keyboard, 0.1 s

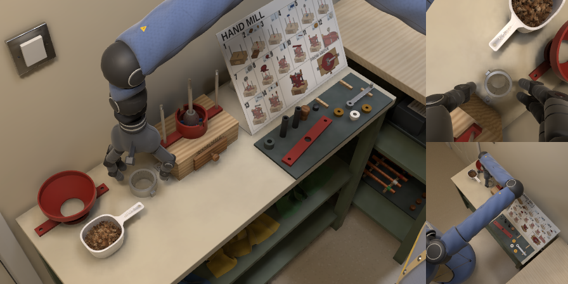R -171 1025 738, 0 100 0, -99 0 12, 85, tips 0 -54 177, 15 53 178, -15 53 178. Base. Camera 1095, 0 78 63, 100 0 0

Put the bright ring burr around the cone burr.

> a1 r1 w1
